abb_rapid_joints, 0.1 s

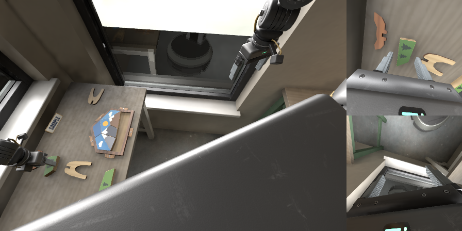R joints -39 123 21 125 -57 8 144, 390 -450 327, 0 0 -100, 0 100 0, 110. L joints 74 50 -119 84 -47 -6 -76, 467 437 53, 0 -1 -100, -34 -94 0, 59. Torso joints 851. Base. Camera 109 -26 778, 43 -19 -88, -40 -92 0
T_ROB_R: MoveAbsJ [-39.5,122.8,20.6,124.6,-57.0,7.8,143.9], vmax, fine, tool0;
T_ROB_R: g_MoveTo 110.0;
T_ROB_L: MoveAbsJ [73.8,49.6,-119.2,83.6,-47.3,-5.9,-75.6], vmax, fine, tool0;
T_ROB_L: g_MoveTo 58.7;
Set_torso [851.1];
Set_base [0.0,0.0,0.0];

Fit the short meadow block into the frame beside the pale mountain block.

T_ROB_L: MoveAbsJ [73.5,49.5,-119.2,83.3,-47.0,-6.0,-75.7], vmax, fine, tool0;
Set_base [-0.1,0.0,0.0];
